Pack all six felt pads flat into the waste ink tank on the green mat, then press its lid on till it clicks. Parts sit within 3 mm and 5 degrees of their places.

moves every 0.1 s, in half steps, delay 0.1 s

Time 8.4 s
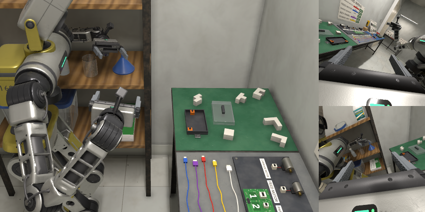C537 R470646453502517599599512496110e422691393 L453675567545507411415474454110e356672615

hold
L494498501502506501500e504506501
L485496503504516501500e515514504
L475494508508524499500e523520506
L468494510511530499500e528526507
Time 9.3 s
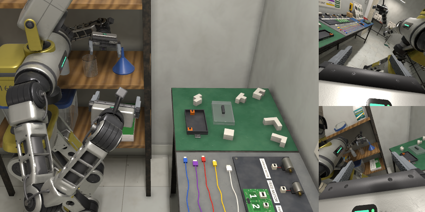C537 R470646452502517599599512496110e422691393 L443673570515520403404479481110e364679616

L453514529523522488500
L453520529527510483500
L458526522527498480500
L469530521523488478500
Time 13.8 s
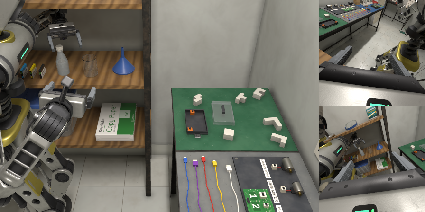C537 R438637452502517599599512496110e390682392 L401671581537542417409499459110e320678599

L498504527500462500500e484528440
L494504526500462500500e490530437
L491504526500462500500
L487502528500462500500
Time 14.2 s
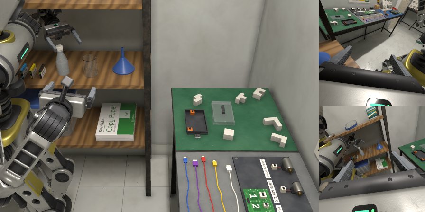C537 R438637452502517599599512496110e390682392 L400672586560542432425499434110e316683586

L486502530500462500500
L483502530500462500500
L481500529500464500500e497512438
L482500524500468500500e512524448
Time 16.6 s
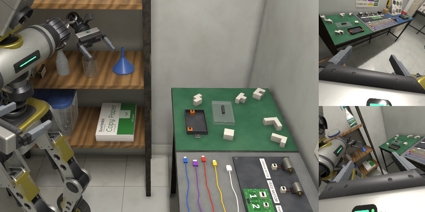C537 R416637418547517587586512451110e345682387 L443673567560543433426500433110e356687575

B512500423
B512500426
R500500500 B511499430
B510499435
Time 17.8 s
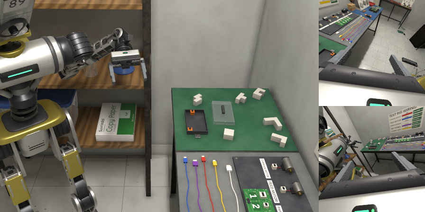C537 R378637398583517553552512416110e302682405 L474673516521543412403500477110e401687564

B515500516
B526500526
L501500498 B535501535
B543502543
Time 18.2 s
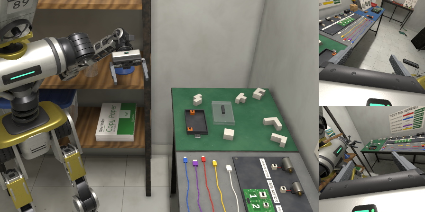C537 R386637394581517557556512418110e309682397 L476673515524542413404500473110e402687560

R503500500 B551502551
B557503557
B562504562
L502502501 B565504566
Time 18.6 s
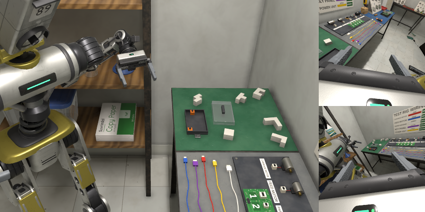C537 R415637379571517568567512427110e339682371 L486673513537542418409500459110e405687547

B567504568
L500500500 B567504568
R502500501 B565504566
B563504563
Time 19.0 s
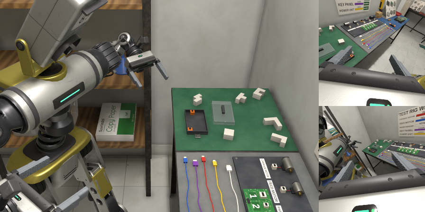C537 R457637367555517582581512443110e384682344 L499673513553542427419500441110e413687529

B559504559
B553503554
B546502547
B538501539
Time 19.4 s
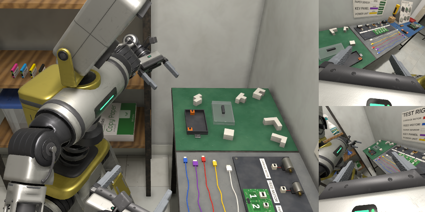C537 R497638365539517590590512458110e429682328 L510673516566543438431500427110e423687516

L500500500 B529501530
B520501521
R494498501 B510500510
L498500499
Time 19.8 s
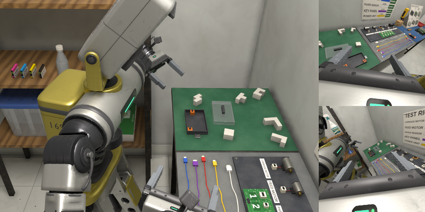C537 R517638366530517594594512467110e453682323 L516673518572543445439500421110e429687509

hold
hold
L502500501
hold
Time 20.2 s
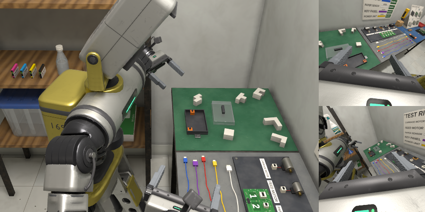C537 R517637366530517594594512468110e453682323 L516673518572542445439500421110e429687509

hold
L502500501
L512506507502500501500
L527512514503500503500
L551520529503500505500
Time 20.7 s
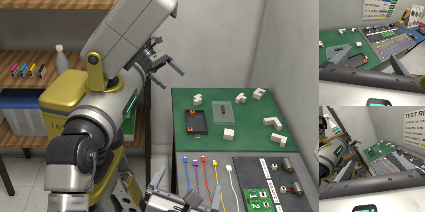C537 R517637366530517594594512468110e454682323 L517673518572543445439500421110e430687510

L574530543505498507500
L590538554508498509500
L598540557510498510500
L602540558510498510500
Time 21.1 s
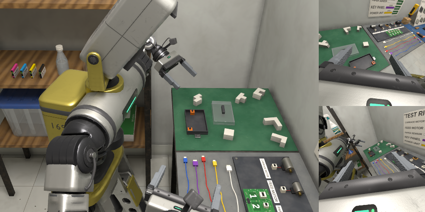C537 R517637366530517594594512468110e454682323 L532679527569549447439500420110e439688525

L601542560508498512500
L601542560507496511500
L601542560508496509500
L601540560510498510500
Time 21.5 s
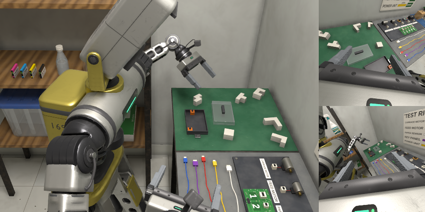C537 R517637366530517594594512468110e454682323 L554688540565557450440499420110e457685542

L601540560510498510465
L601542560510496510500
L602542558508498509500
L596546556508498509500
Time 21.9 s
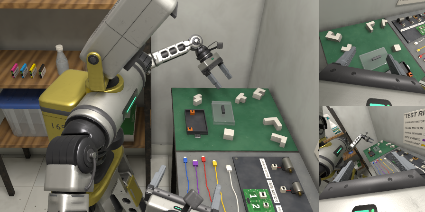C537 R517637366530517594594512468110e454682323 L576697552561565455441499419076e477678552

L586552553508498509500
L564562542508498506500
L541566526
L521558512502498501500
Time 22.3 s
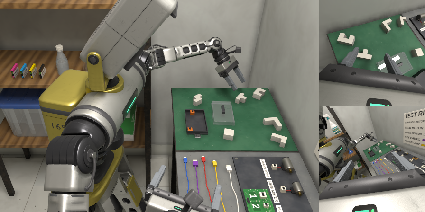C537 R517637366530517594594512468110e454682323 L595709563557571459441500419075e498669555

L509542505
L502522501
hold
hold
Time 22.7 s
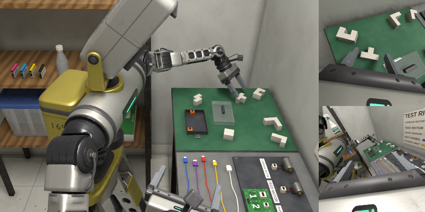C537 R517637366530517594594512468110e454682323 L597718565556572459442500419075e504671552

hold
hold
L504510501
L507522501
L506528499500502500500
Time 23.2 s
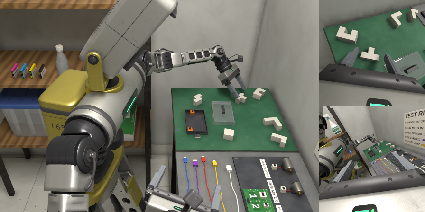C537 R517637366530517594594512468110e454682323 L598720565556572460442500419075e504671552

L501524498
L498514499
hold
hold
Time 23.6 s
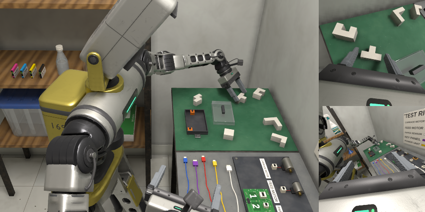C537 R517637366530517594594512468110e454682323 L598724565556572459441500419075e506673550

hold
L500500500500500500467
hold
hold
hold
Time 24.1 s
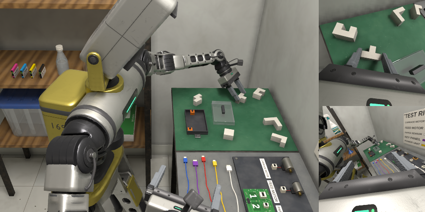C537 R517637366530517594594512468110e454682323 L598724565556572459441500419055e506673550

L502494501
L502480501
L500460500
L497442497
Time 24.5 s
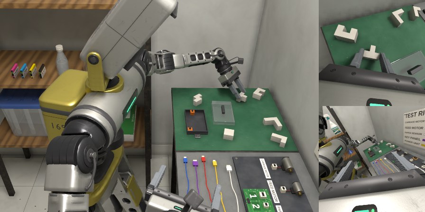C537 R517637366530517594594512468110e454682323 L598721565556572459441500419046e506672551

L486442486500506500496
L466456466500516500500e459494515
L441476446500528500500e447512508
L421490427500538500500
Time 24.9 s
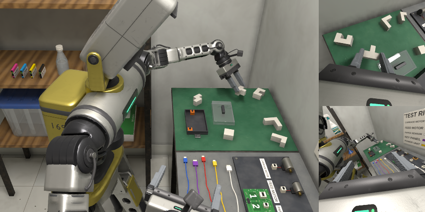C537 R517637366530517594594512468110e454682323 L593710560553572455435500424045e500669555

L409498415498542499500
L406502412497544500500
L405502414499544502500
L407500415499546502500
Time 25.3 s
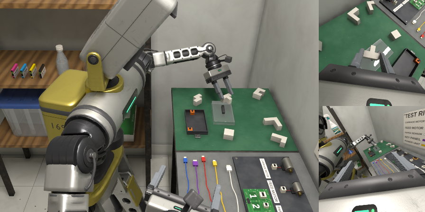C537 R517637366530517594594512468110e454682323 L574710542537572441415501447045e485673555

L405500414497546500500
L404500415497544500500
L407502418500542500500
L413504423500542500500
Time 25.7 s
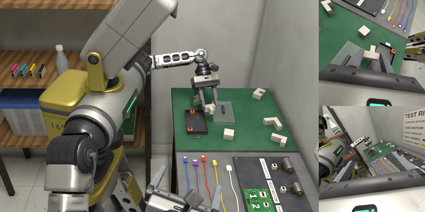C537 R517637366530517594594512468110e454682323 L553709524516572433403500478045e474676553

L430514437499534502500
L455532460497522500500
L477540481497512500500
L492536494
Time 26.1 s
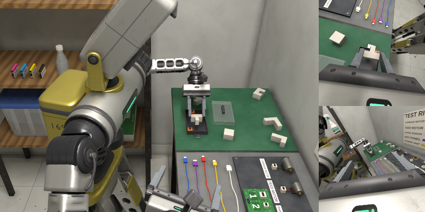C537 R517637366530517594594512468110e454682323 L540714512501572431400500499045e467677551

L500524497
hold
hold
hold
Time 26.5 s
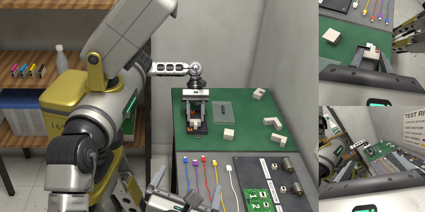C537 R517637366530517594594512468110e454682323 L539718512500572430400500500045e467679550

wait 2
L500508503500498500500
L500516503
L500522500
L498522499
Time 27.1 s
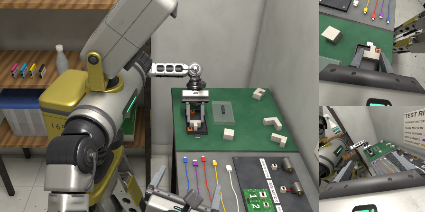C537 R517637366530517594594512468110e454682323 L539721512501572430400500499045e467679550

L498514499
hold
hold
L500502500500500500521
hold
